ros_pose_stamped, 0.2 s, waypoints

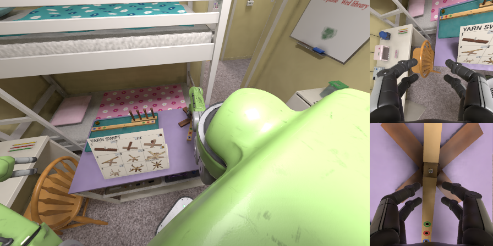R 453 -623 88, 3 -6 -100, -83 -56 1, 41, tips 18 -29 146, 18 29 146, -18 29 146, -18 -29 146. L 600 193 448, 57 0 -82, -54 -75 -38, 56, tips 18 36 146, 18 -36 146, -18 -36 146, -18 36 146. Base. Head -50 52. Camera 82 -60 860, 39 -47 -79, -77 -64 0
right_pose: {position: {x: 0.4525, y: -0.6233, z: 0.0878}, orientation: {x: 0.883, y: -0.469, z: 0.026, w: 0.018}}
right_gripper: {position: 0.0413}
right_thumb: {thumb_x: 0.0183, thumb_y: -0.0286, thumb_z: 0.1465}
right_index: {index_x: 0.0184, index_y: 0.0287, index_z: 0.1461}
right_middle: {middle_x: -0.0184, middle_y: 0.0288, middle_z: 0.1461}
right_ring: {ring_x: -0.0184, ring_y: -0.0290, ring_z: 0.1460}
left_pose: {position: {x: 0.6001, y: 0.1932, z: 0.4480}, orientation: {x: -0.893, y: 0.337, z: -0.280, w: 0.107}}
left_gripper: {position: 0.0555}
left_thumb: {thumb_x: 0.0184, thumb_y: 0.0356, thumb_z: 0.1463}
left_index: {index_x: 0.0184, index_y: -0.0360, index_z: 0.1461}
left_middle: {middle_x: -0.0184, middle_y: -0.0360, middle_z: 0.1461}
left_ring: {ring_x: -0.0184, ring_y: 0.0359, ring_z: 0.1461}
base: {forward: 0.0000, left: 0.0000, turn_left: 0.000}
head: {pan: -0.876, tilt: 0.908}

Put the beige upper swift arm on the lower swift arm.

right_pose: {position: {x: 0.4426, y: -0.6302, z: 0.1067}, orientation: {x: 0.924, y: -0.372, z: 0.077, w: 0.054}}
right_gripper: {position: 0.0414}
right_thumb: {thumb_x: 0.0183, thumb_y: -0.0281, thumb_z: 0.1464}
right_index: {index_x: 0.0184, index_y: 0.0284, index_z: 0.1460}
right_middle: {middle_x: -0.0184, middle_y: 0.0285, middle_z: 0.1460}
right_ring: {ring_x: -0.0184, ring_y: -0.0292, ring_z: 0.1460}
left_pose: {position: {x: 0.5999, y: 0.1934, z: 0.4481}, orientation: {x: -0.893, y: 0.337, z: -0.280, w: 0.106}}
left_gripper: {position: 0.0558}
left_index: {index_x: 0.0184, index_y: -0.0363, index_z: 0.1461}
left_middle: {middle_x: -0.0184, middle_y: -0.0363, middle_z: 0.1461}
left_ring: {ring_x: -0.0184, ring_y: 0.0363, ring_z: 0.1461}
base: {forward: 0.0000, left: 0.0001, turn_left: 0.000}
